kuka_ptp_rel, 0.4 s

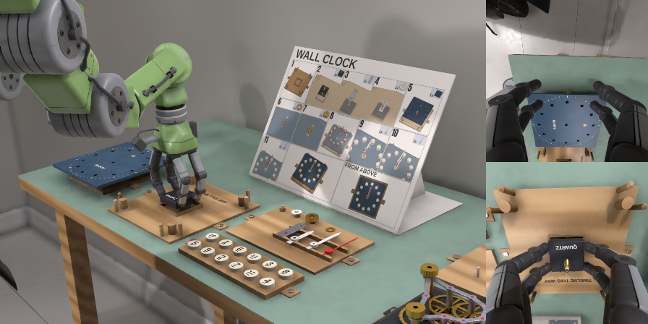R joints -34 4 26 64 142 114 86, 442 46 33, 0 0 -100, 0 100 0, 50, tips 18 -34 146, 18 32 146, -18 33 146, -18 -33 146. L joints 34 18 -2 91 128 138 -86, 446 442 95, 0 0 -100, 100 0 0, 80, tips 18 48 147, 18 -48 147, -18 -48 147, -18 47 147. Torso joints 838. Base. Camera -297 -1075 588, 59 73 -35, 76 -64 -6

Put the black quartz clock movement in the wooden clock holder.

R: PTP_REL {A1 -0.20, A2 0.51, A3 -1.04, A4 -0.61, A5 0.87, A6 -1.66, A7 1.07}
R: GRIP(34.9)
L: GRIP(80.1)
